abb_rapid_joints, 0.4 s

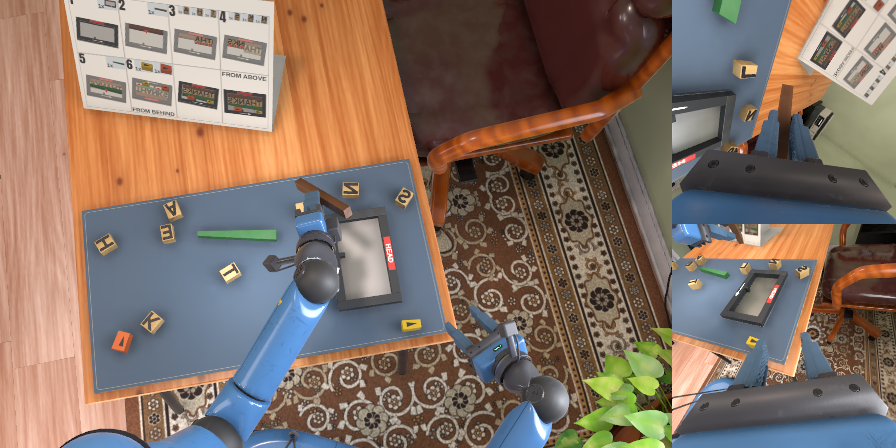R joints 18 -7 113 50 -82 116, 490 -172 850, 53 63 -57, 76 -65 0, 46. L joints -17 7 103 -33 -64 -39, 628 158 885, 79 26 -56, 44 39 81, 19. Torso joints 623. Base. Camera 170 -10 2211, 31 8 -95, 27 -96 0
T_ROB_R: MoveAbsJ [18.2,-7.2,112.8,50.1,-81.8,115.8], vmax, fine, tool0;
T_ROB_R: g_MoveTo 46.2;
T_ROB_L: MoveAbsJ [-17.4,6.8,103.1,-32.8,-63.8,-38.5], vmax, fine, tool0;
T_ROB_L: g_MoveTo 19.1;
Set_torso [622.9];
Set_base [0.0,0.0,0.0];

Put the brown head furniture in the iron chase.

T_ROB_L: MoveAbsJ [-23.9,8.5,99.3,-38.1,-66.0,-63.0], vmax, fine, tool0;
T_ROB_L: g_MoveTo 15.9;
Set_base [0.0,-0.1,0.0];
